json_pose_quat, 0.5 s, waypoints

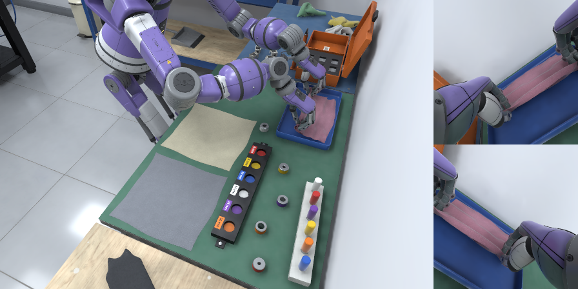R 612 -98 41, 5 0 -100, 100 0 5, 0, tips 16 42 122, 20 56 124, 4 57 124, -12 55 122. L 611 88 39, 5 0 -100, -100 0 -5, 2, tips 16 -41 122, 21 -57 125, 4 -58 124, -12 -54 122. Base. Camera 649 -899 731, -27 63 -73, 92 39 0
{"right": {"position": [0.612, -0.098, 0.041], "rotation": [0.017, 0.706, 0.708, 0.018], "gripper": 0.000, "thumb": [0.016, 0.042, 0.122], "index": [0.020, 0.056, 0.124], "middle": [0.004, 0.057, 0.124], "ring": [-0.012, 0.055, 0.122]}, "left": {"position": [0.611, 0.088, 0.039], "rotation": [0.020, -0.707, 0.707, -0.019], "gripper": 0.002, "thumb": [0.016, -0.041, 0.122], "index": [0.021, -0.057, 0.125], "middle": [0.004, -0.058, 0.124], "ring": [-0.012, -0.054, 0.122]}, "base": [0.000, 0.000, 0.000]}

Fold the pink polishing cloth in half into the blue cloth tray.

{"right": {"position": [0.613, -0.097, 0.070], "rotation": [0.024, 0.706, 0.708, 0.024], "thumb": [0.016, 0.046, 0.121], "index": [0.020, 0.053, 0.123]}, "left": {"position": [0.612, 0.090, 0.069], "rotation": [0.026, -0.706, 0.707, -0.024], "gripper": 0.000, "thumb": [0.016, -0.046, 0.121], "index": [0.021, -0.053, 0.123], "middle": [0.004, -0.055, 0.124]}}
